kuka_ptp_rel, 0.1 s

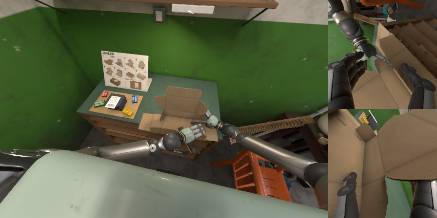R joints 40 49 -87 78 14 36 85, 576 -127 878, 44 88 -15, 50 -10 86, 126, tips 0 -72 147, 23 74 147, 0 74 147, -23 74 147. L joints 14 24 -68 116 8 -49 9, 427 -119 907, 58 -59 -57, -18 58 -79, 86, tips 0 54 145, 23 -51 146, 0 -51 147, -23 -51 147. Torso joints 815. Base. Head 11 54. Camera 122 14 1532, 57 12 -81, 20 -98 0

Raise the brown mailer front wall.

R: PTP_REL {A1 0.00, A2 0.04, A3 -0.01, A4 0.08, A5 0.01, A6 -0.04, A7 -0.02}
R: SET_thumb({thumb_x 0.0, thumb_y -1.1, thumb_z -0.8})
L: PTP_REL {A1 0.51, A2 -0.22, A3 1.00, A4 -0.95, A5 -2.36, A6 0.41, A7 1.64}
L: GRIP(84.3)
